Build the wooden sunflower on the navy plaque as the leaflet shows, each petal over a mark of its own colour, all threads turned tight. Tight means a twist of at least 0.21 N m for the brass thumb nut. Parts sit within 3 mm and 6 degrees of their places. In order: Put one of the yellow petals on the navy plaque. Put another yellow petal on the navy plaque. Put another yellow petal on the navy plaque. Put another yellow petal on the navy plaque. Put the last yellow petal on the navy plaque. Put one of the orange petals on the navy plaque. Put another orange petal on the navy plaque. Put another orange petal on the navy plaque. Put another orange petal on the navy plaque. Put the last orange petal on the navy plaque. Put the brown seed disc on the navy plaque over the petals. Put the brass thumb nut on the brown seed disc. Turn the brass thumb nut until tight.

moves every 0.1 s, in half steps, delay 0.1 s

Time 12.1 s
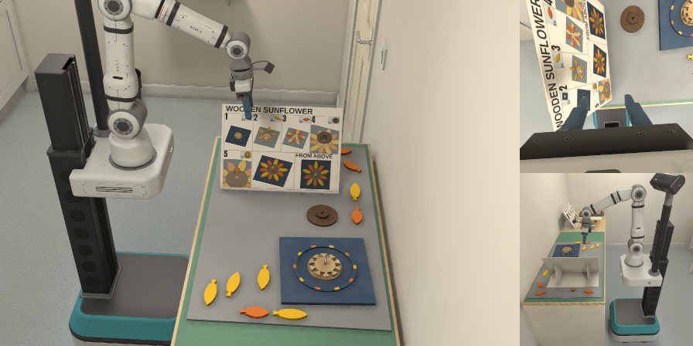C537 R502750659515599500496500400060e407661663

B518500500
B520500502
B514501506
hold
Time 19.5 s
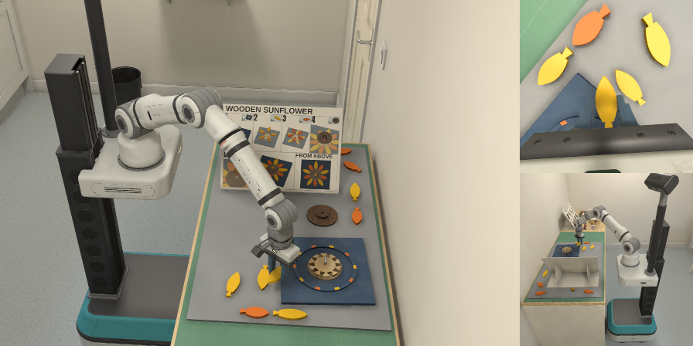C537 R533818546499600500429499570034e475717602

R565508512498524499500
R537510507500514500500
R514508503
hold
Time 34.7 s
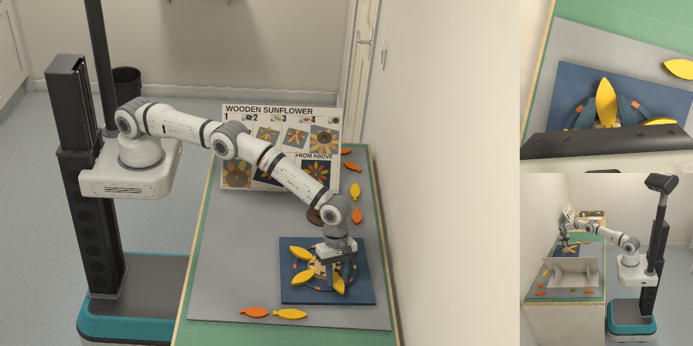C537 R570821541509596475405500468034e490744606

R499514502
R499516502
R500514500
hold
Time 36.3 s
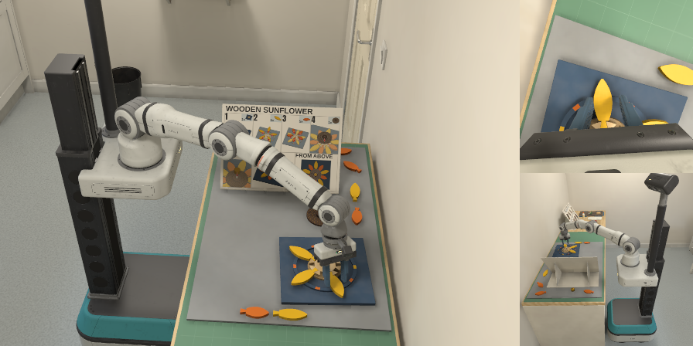C537 R567818539509597478410499457043e487739604

R442498460507440508500
R440498459505438507500
R440500459505438507500
R440500459504438504500
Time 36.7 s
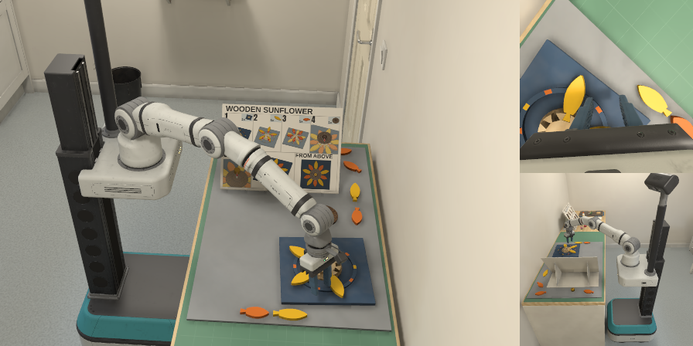C537 R555818530511598486437497422043e480736597

R440500459505438503500
R442500460504440502500
R448506465504446502500
R456512472503454499500
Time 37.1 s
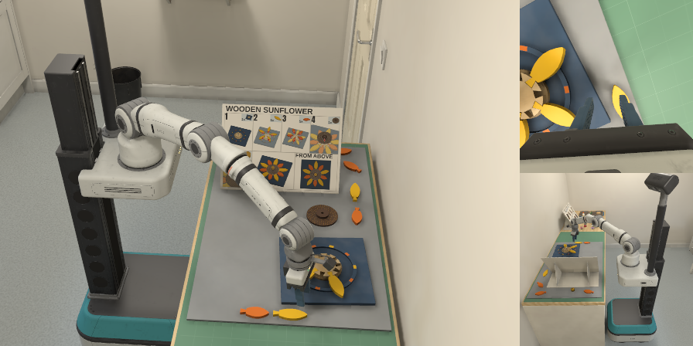C537 R542818522513599495476499403043e473736590

R473512482503470499500
R487512491500486500500
hold
R498502499
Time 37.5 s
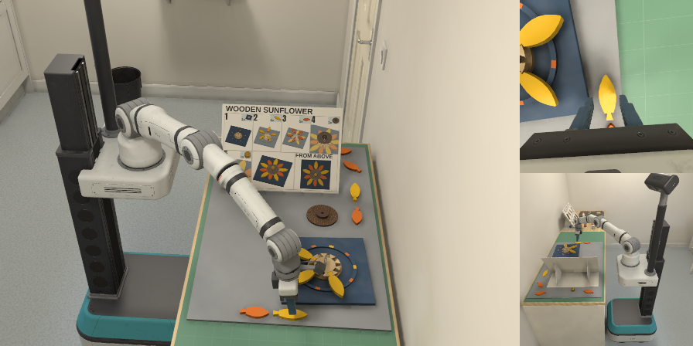C537 R537821518514599499495500400043e471739587

R498498499500500500500
hold
hold
R500512500500500500507
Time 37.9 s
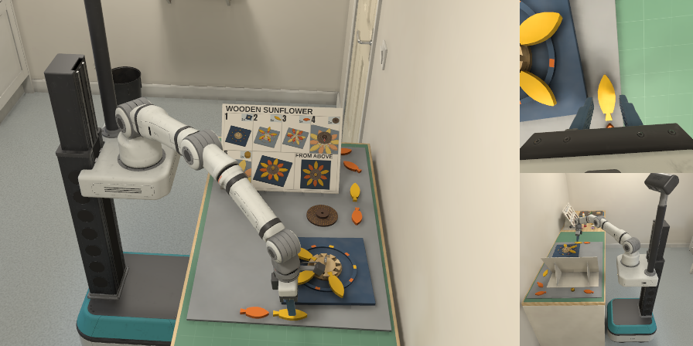C537 R537821518514599499495500400043e471739587

R500522500
R502528501
R502526501
R500528500
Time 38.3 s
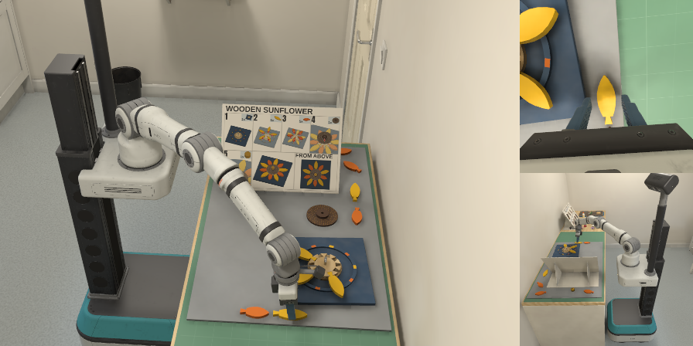C537 R537825518514599499495500400050e472742587

R500528500
R500518500
hold
hold
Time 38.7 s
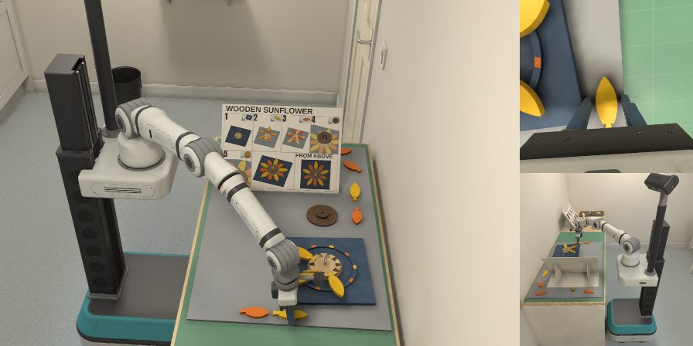C537 R537830518514599499495500400050e472744586

R500500500502500501476
hold
hold
hold
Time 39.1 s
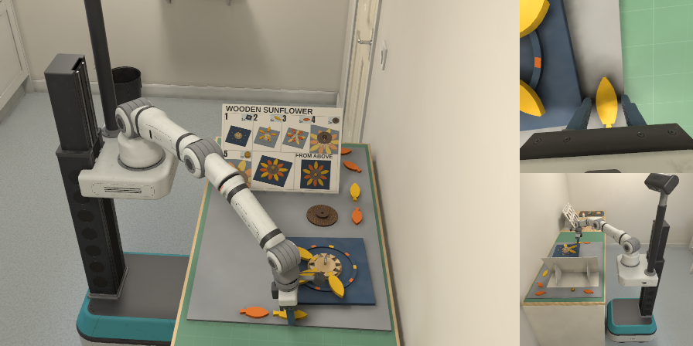C537 R537830518514599500495501400049e472745586

hold
hold
hold
hold
R500488500
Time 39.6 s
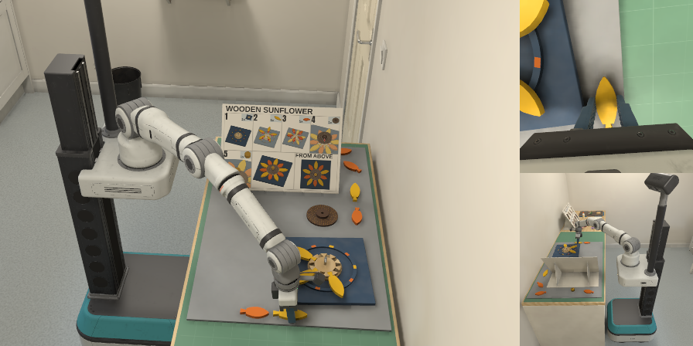C537 R537830518514599500495500400034e472745586

R500470500
R498442499
R498422499
R500406500
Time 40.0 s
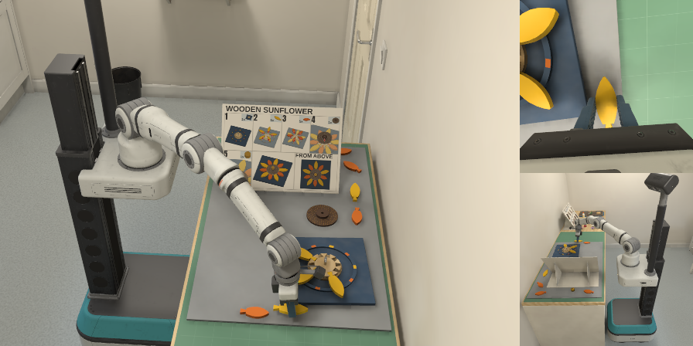C537 R537819518514599500495500400034e471739587

R501404503500498500500
R505416512500492500500
R512432526499484502500
R527454554498470504500
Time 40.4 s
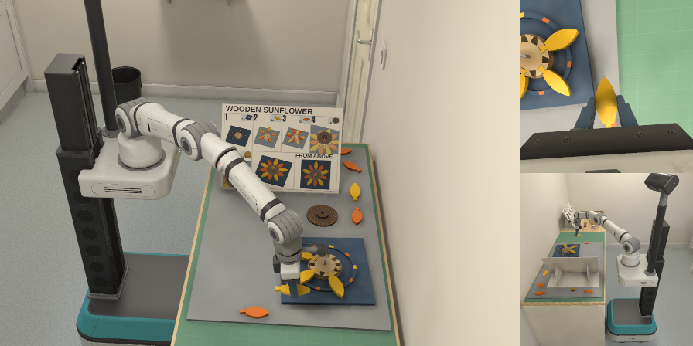C537 R539801521514599500501500400034e470729590

R541470580498454504500
R549486595500444504500
R550496598501442503500
R550500598501442503500
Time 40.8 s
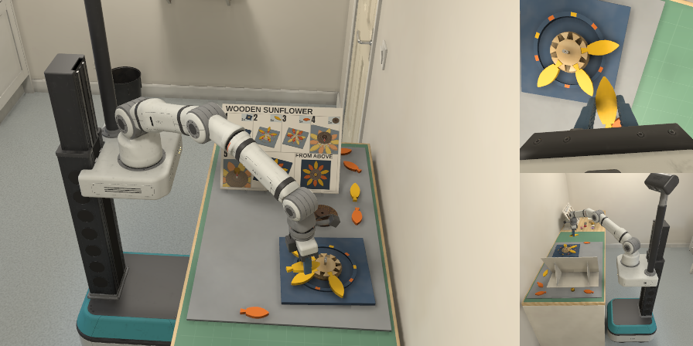C537 R548798539510599504538500407034e475721599

R550500598500442500500
R550502598502442501500
R550506598503444499500
R549518595503444499500
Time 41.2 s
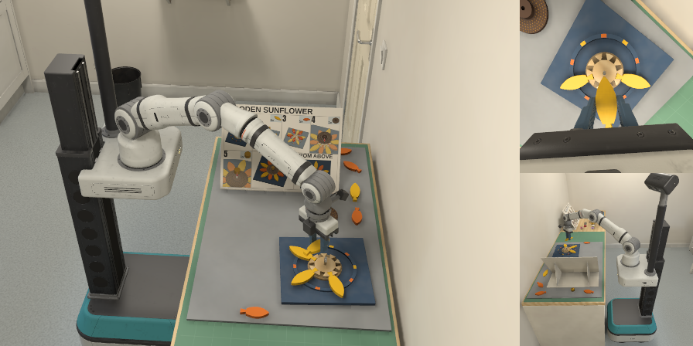C537 R558798560507599508573501431034e481718608

R546534592503446499500
R542554583503452499500
R538566572504458497500
R527570554502468496500
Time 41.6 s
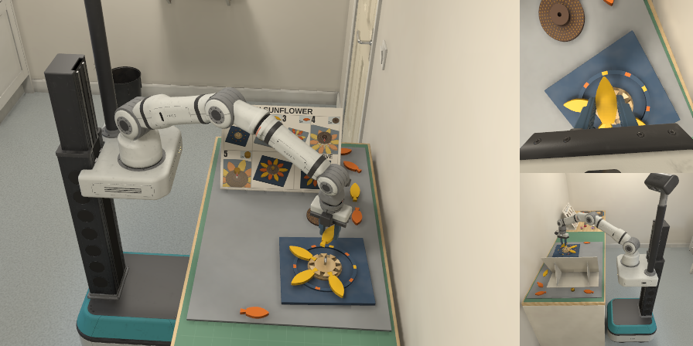C537 R567809578504599512592501462034e488722615

R516566535501480498500
R505550516
R502532505500498500500
R500516500
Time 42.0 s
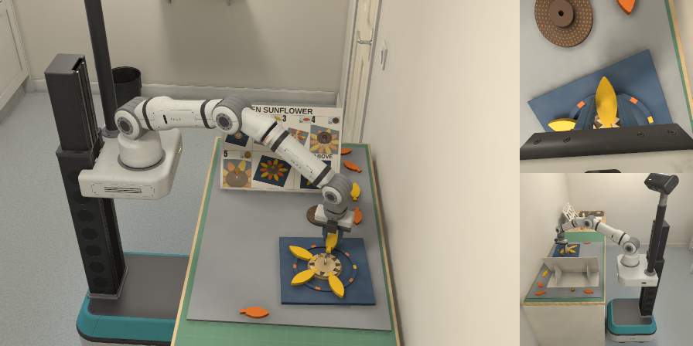C537 R569820583503599513595501470034e491728616

R498508499
hold
hold
hold
R500504500
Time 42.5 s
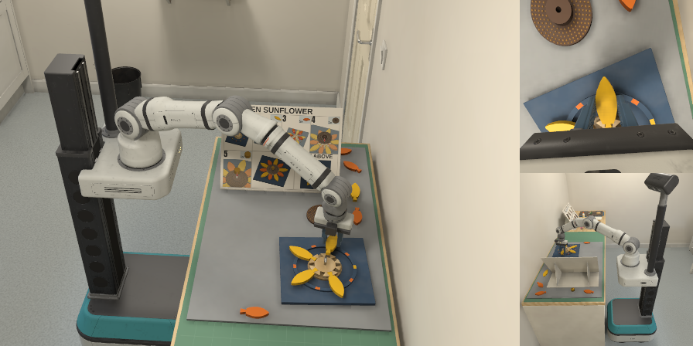C537 R569821583503599513595501470034e492728616

R500510500
R497514501502498501500
R498514499
R500514500
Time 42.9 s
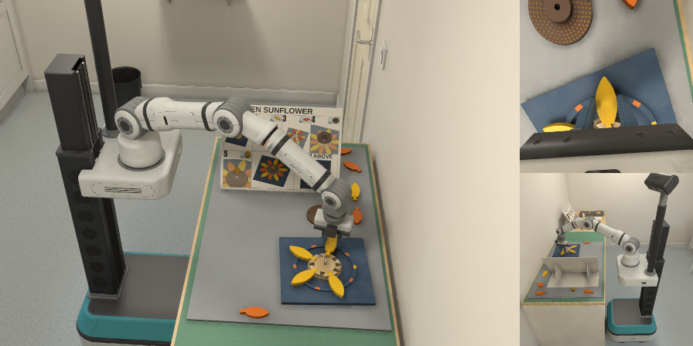C537 R569823583503599514596501471034e492730616

R500514500
hold
R500502500
hold
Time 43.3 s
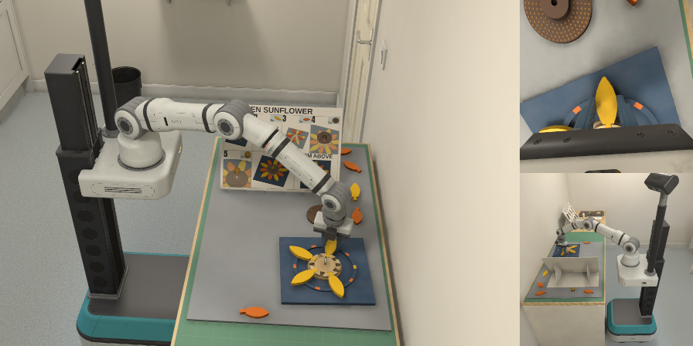C537 R569825583503599514596501471034e492731616

hold
R500500500500500500510
R500500500500500500509
hold
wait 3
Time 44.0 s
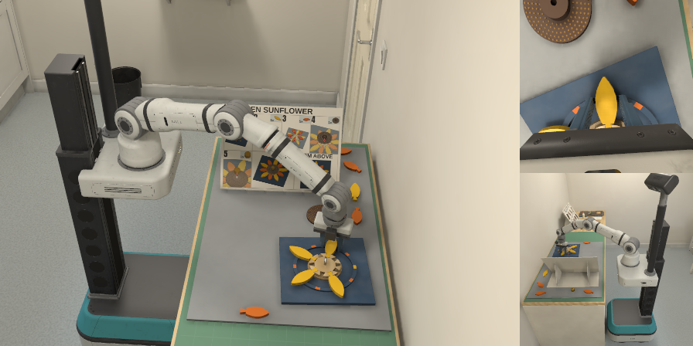C537 R569825583503599514596501471043e492731616

R500492500
R500478500
R503468513
R511464532501496498500
R524472561503490499508
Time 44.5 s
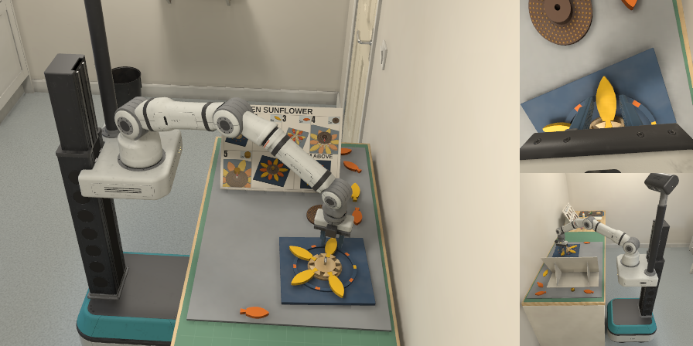C537 R570821584503599514596501471043e492727618

R535486588504486500500
R541496607504484500500
R541498612504482500500
R542498610504482500500
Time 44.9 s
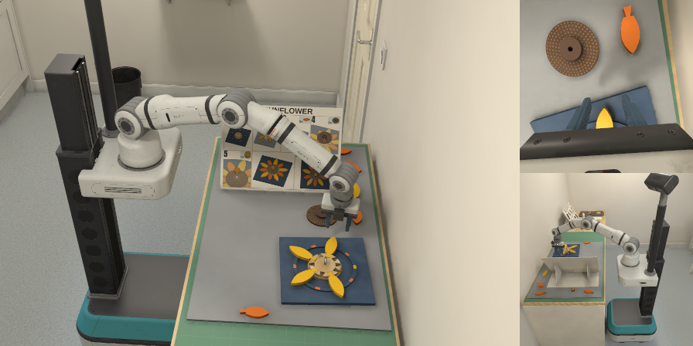C537 R577818604502599517598501482051e496727628

R544500611507482499500
R543500612507482499500
R542500610505482498500
R542498610505484498500
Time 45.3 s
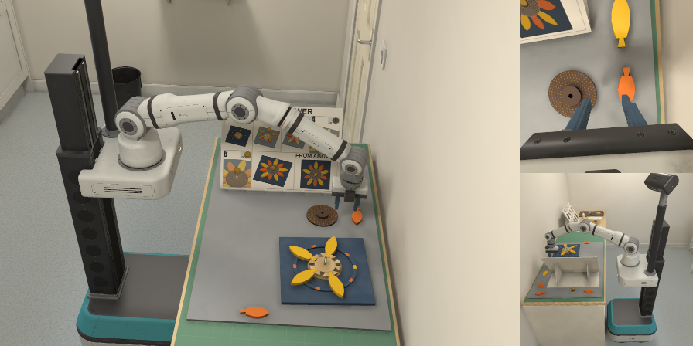C537 R586818627499598520600502495051e501731639

R544500611507484499500
R540504604507484499500
R535510593505486498500
R525512571504490497500
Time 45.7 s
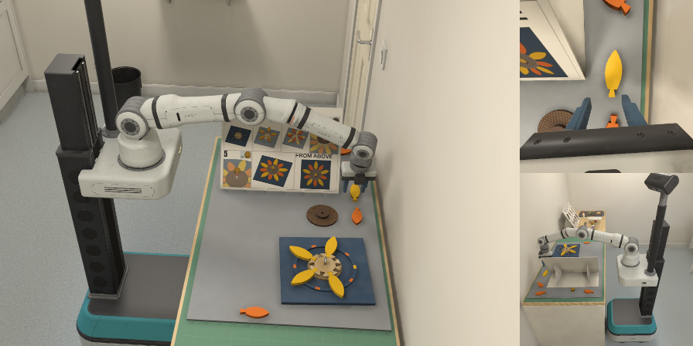C537 R594818650497597524600501507051e506742649

R514514540503494499500
R506510514
R503504504
hold
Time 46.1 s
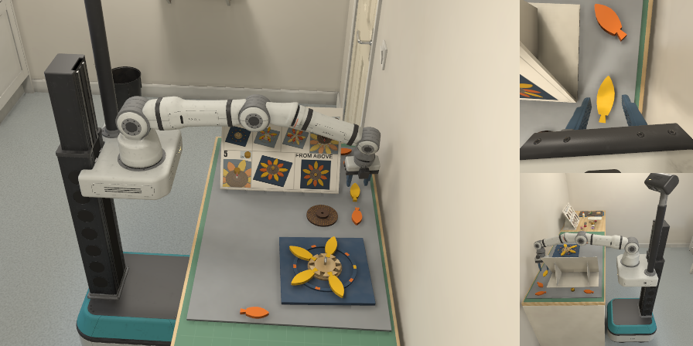C537 R597821657497597525599500511051e508748652

hold
hold
hold
R496520503501504498500
R493540505501508498500
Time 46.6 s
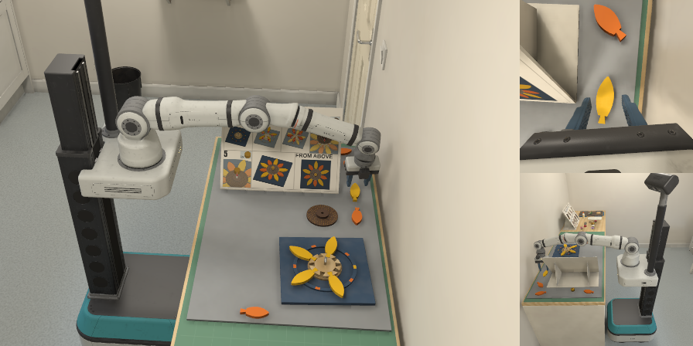C537 R597821657497597526599500510051e508748652

R494542504
R497532501500502500500
R500518500
R500506500
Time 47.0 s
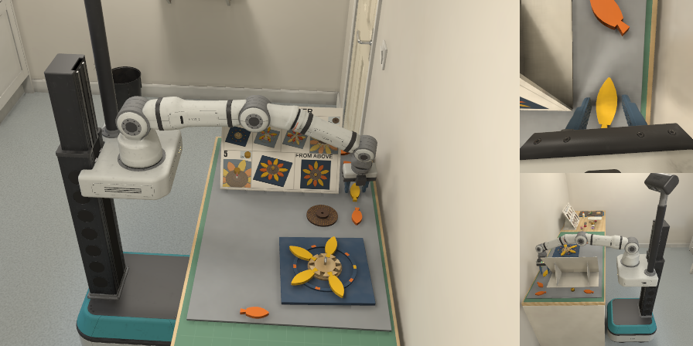C537 R596829658499597526600500507051e508748652

hold
R500500500500500500476
hold
hold
hold
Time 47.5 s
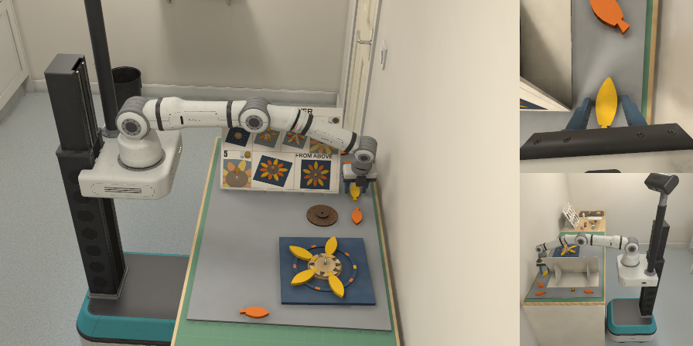C537 R596829658498597526600500507050e508749652

hold
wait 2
R500500500500500500492
hold
hold
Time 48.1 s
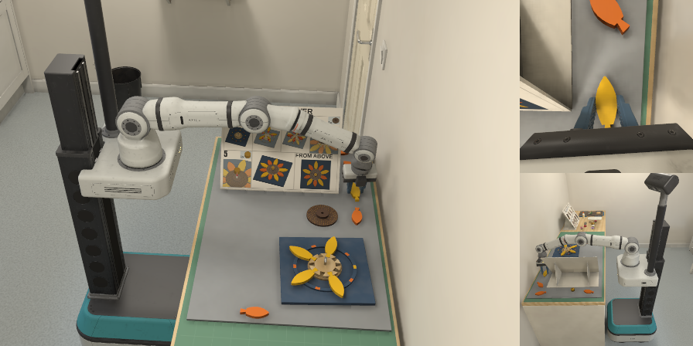C537 R596829658498597526600500507034e508749652

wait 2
R500486500
R499470497500502500500
R496452485500508500500
R494446466497516501500
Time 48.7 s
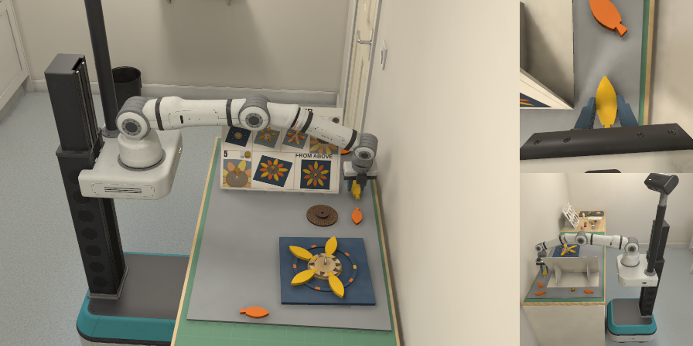C537 R596825658499597526600500506034e507747652

R492454436495530502500
R487472409494542504500
R485486395494550504500
R484496392494552504500
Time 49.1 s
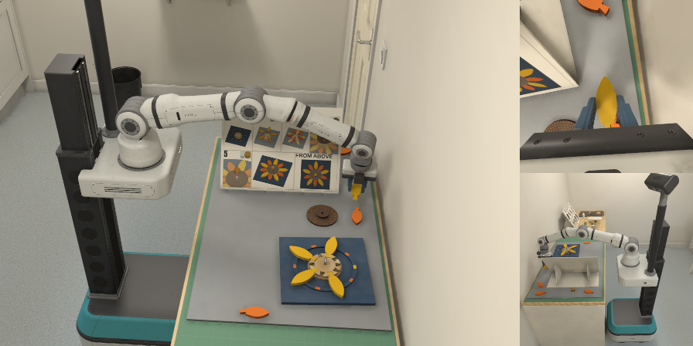C537 R594817643503597522598501481034e505736646

R486498393495552502500
R484500392495550502500
R485498390496550500500
R486500393496552498500
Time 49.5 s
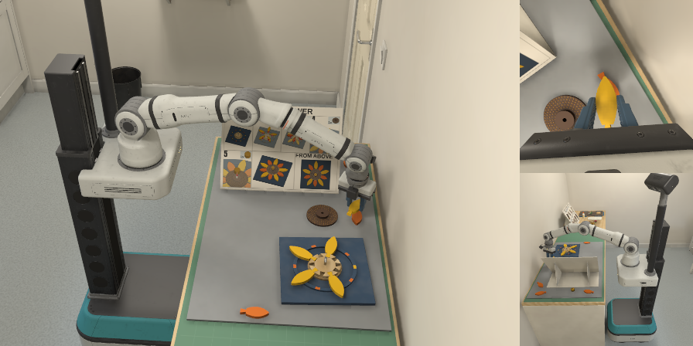C537 R591817617510598516582501442034e500732633

R486500393496552498500
R484500392496552498500
R484500392499552497500
R484500392500552496500
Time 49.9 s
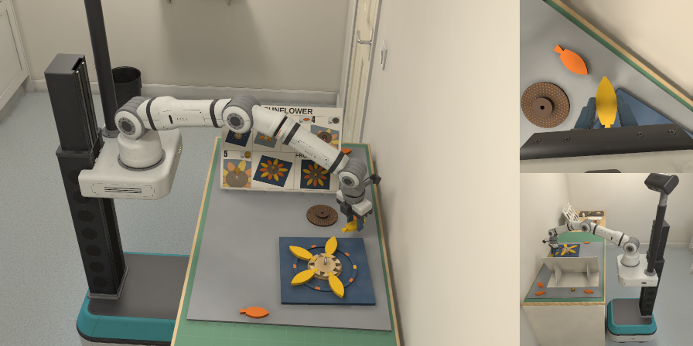C537 R588817594517598509554499416034e497733624

R486500393501552494500
R486500393501550494500
R487506400503546495500
R488510412503542495500
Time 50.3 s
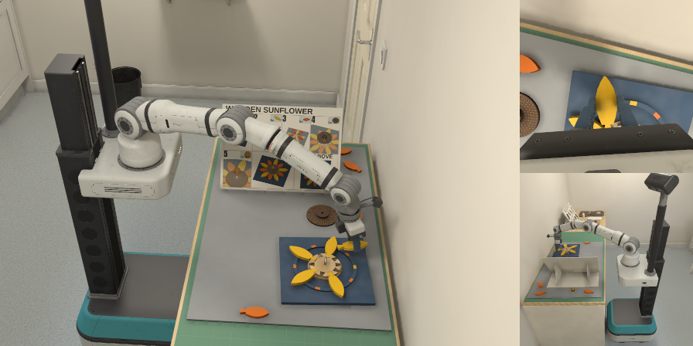C537 R585818571523597503520499402034e493739614

R492512440503530495500
R495510464500516496500
R498508486498506499500
R500506496
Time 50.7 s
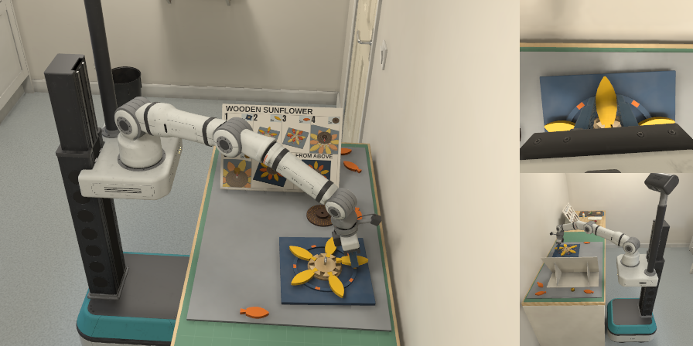C537 R584820562526597500505499400034e492743610

R500504500500500500500
hold
hold
R499502502
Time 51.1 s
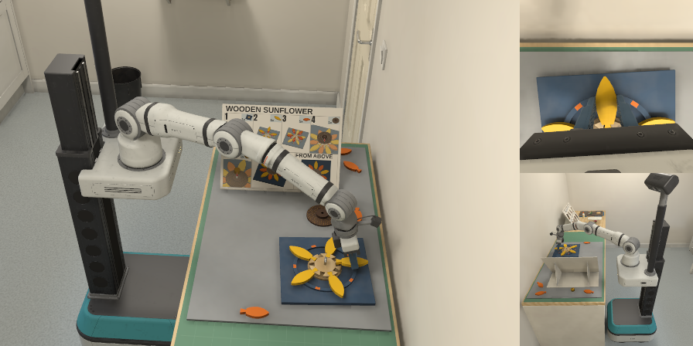C537 R584821562526597500505499400034e492744610

R499508502503502499500
R499512502
R498514499
R500514500
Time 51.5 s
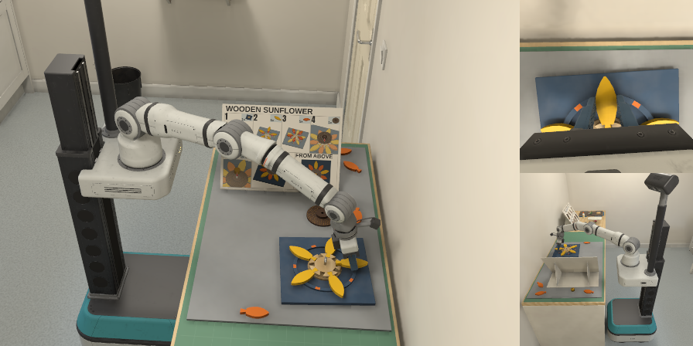C537 R584823562526597501504500400034e492745609

R500514500
R500508500
R500502500
hold
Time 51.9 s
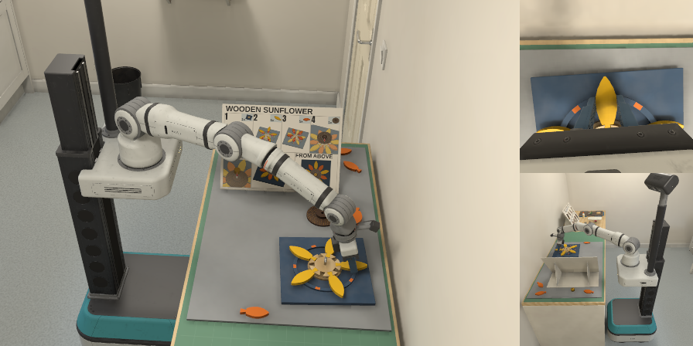C537 R584825562526597501504500400034e492746609

hold
R500500500500500500510
R500500500500500500509
hold
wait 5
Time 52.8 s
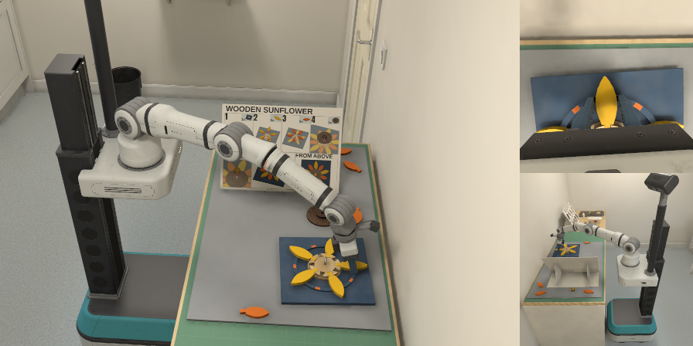C537 R584825562526597501504500400043e492746609

R500490500
R500474500
R500454500
R500436500
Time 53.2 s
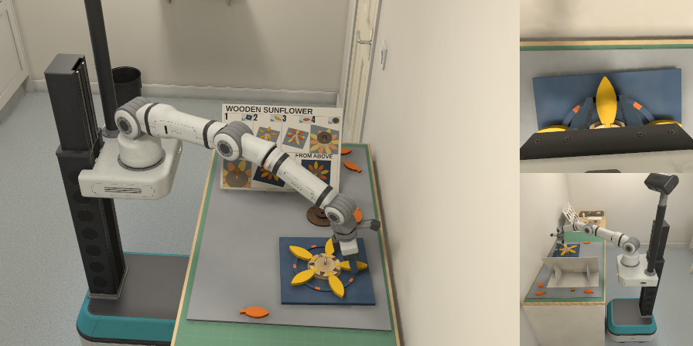C537 R585822562526597501504500400043e492744610

R489438495
R472454484501500503500
R448476470501502507507
R425492454500504509500
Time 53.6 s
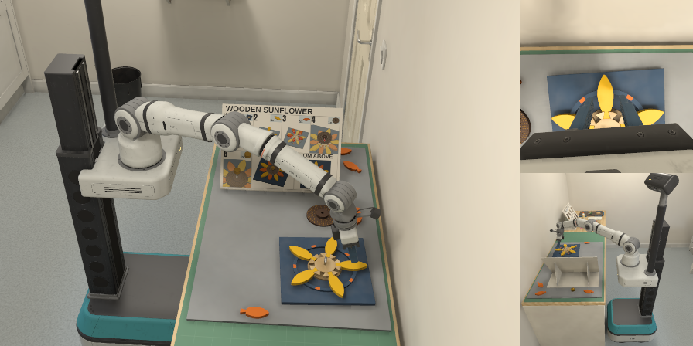C537 R581811560525597501503501400043e489735608

R411498445500504509500
R405498444500504509500
R405500444501504512500
R405500444501504512500
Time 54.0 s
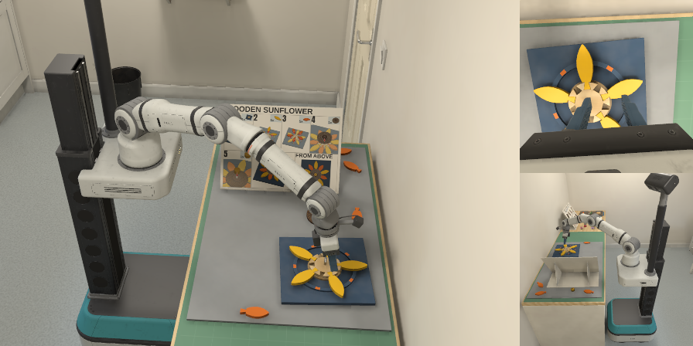C537 R562810549519598501500501400050e481725603

R404500442501504512500
R406498442499504511500
R405500444499504511500
R405500444499504511500
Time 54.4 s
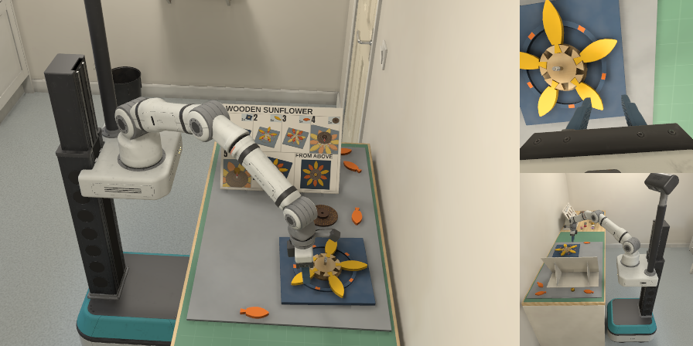C537 R545810538512599501498501400050e475721598

R406504442499504511500
R406512442501504512500
R414526449502504510500
R429544458501502507500
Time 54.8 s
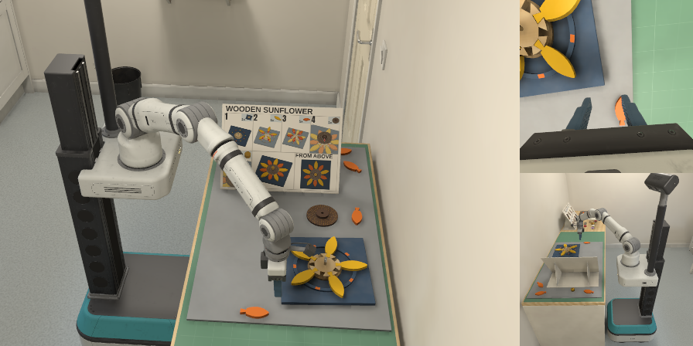C537 R525811525504600500495500400050e467720592

R453548473499502506500
R478538487
R491522496
hold
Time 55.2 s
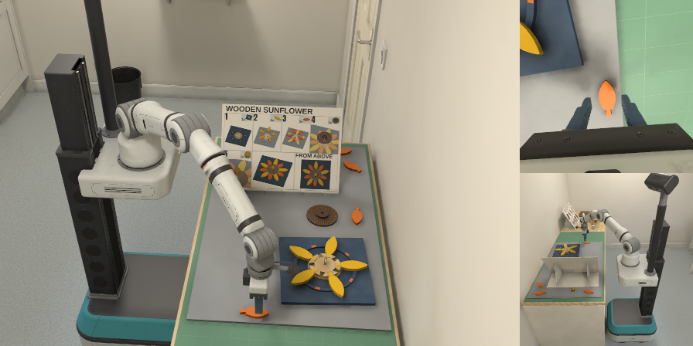C537 R514821519500600501493501400050e463725587

hold
hold
R502510501
R500522500
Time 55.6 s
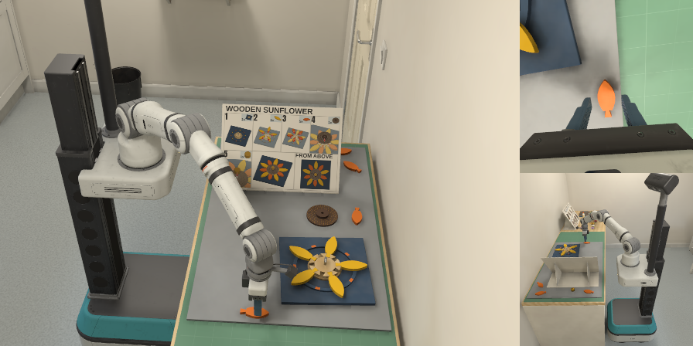C537 R514822519500600500493500400050e464725587

R500528500
R500526500
R499526502
R499526502
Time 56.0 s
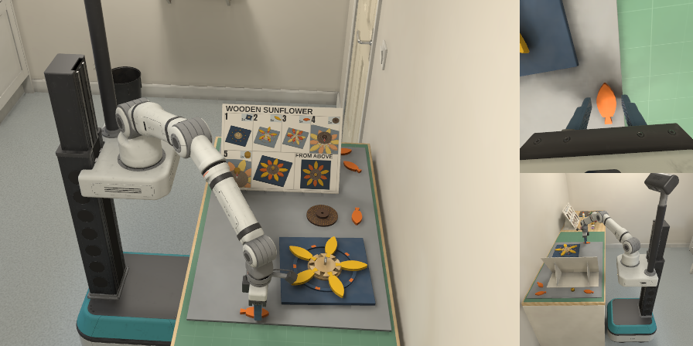C537 R514827519500600500493500400050e464728586

R500518500
hold
R500500500
R500500500500500500476
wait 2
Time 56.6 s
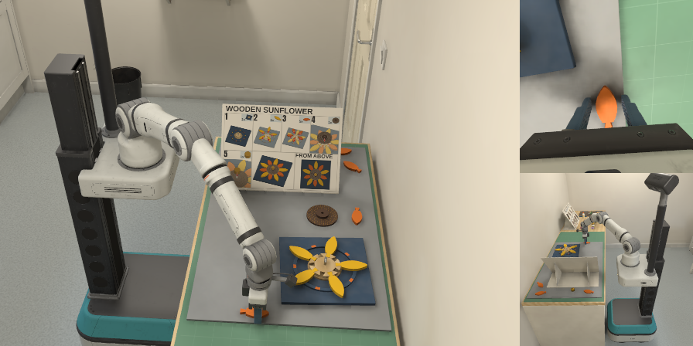C537 R514830519500600500493500400049e465730585

hold
hold
hold
hold
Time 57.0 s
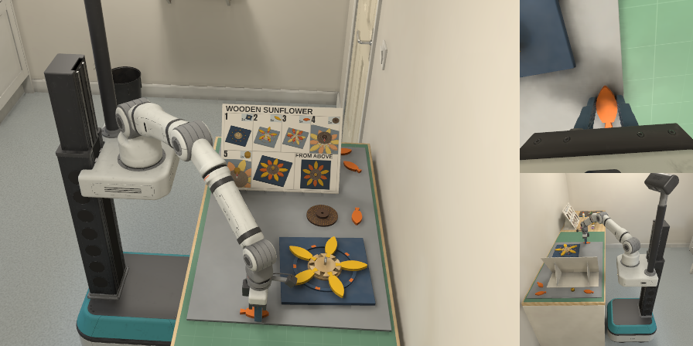C537 R514830519500600500493500400034e465730585

hold
R500484500
R502466501500502500500
R511448505498512499500
R521446512500526500500
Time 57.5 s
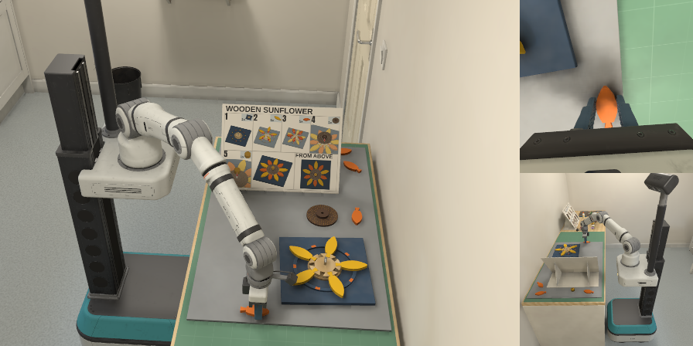C537 R514825519500600500492500400034e464726587

R536458518500542500500
R548478526502556501500
R555490529500562500500
R553496528500564500500
